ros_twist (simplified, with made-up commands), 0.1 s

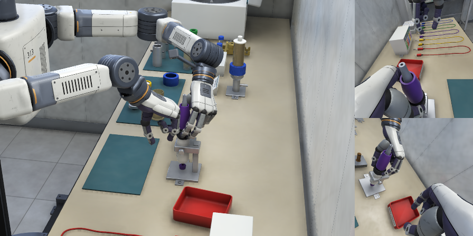R 519 -226 215, 1 1 -100, 87 50 1, 17, tips 15 24 124, 15 69 126, 7 43 74, -10 40 66, -21 39 60. L 552 -45 139, -37 -17 -91, -42 91 0, 31, tips 17 -23 124, 24 -69 125, 6 -70 125, -10 -43 56, -22 -42 51. Camera 713 -1379 897, -12 87 -47, 99 15 2

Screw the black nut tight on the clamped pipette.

right_twist: {linear: {x: 0.000, y: 0.000, z: 0.000}, angular: {x: 0.00, y: 0.00, z: 0.00}}
right_gripper: {position: 0.017}
right_thumb: {thumb_x: 0.000, thumb_y: 0.000, thumb_z: 0.000}
right_index: {index_x: 0.000, index_y: 0.000, index_z: 0.000}
right_middle: {middle_x: 0.000, middle_y: 0.000, middle_z: 0.000}
right_ring: {ring_x: 0.000, ring_y: 0.000, ring_z: 0.000}
right_little: {little_x: 0.000, little_y: 0.000, little_z: 0.000}
left_twist: {linear: {x: 0.001, y: -0.004, z: 0.003}, angular: {x: -0.03, y: 0.01, z: -1.71}}
left_gripper: {position: 0.017}
left_thumb: {thumb_x: 0.000, thumb_y: 0.000, thumb_z: 0.000}
left_index: {index_x: 0.000, index_y: 0.000, index_z: 0.000}
left_middle: {middle_x: 0.000, middle_y: 0.000, middle_z: 0.000}
left_ring: {ring_x: 0.000, ring_y: 0.000, ring_z: 0.000}
left_little: {little_x: 0.000, little_y: 0.000, little_z: 0.000}
